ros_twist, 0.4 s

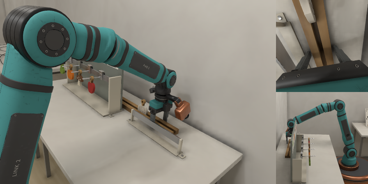R 756 -138 780, 0 0 -100, 95 -33 0, 76. Camera -36 -448 1271, 81 45 -38, 50 -86 7

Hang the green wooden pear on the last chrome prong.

twist: {linear: {x: -0.001, y: 0.000, z: 0.112}, angular: {x: 0.00, y: 0.00, z: 0.00}}
gripper: {position: 0.076}
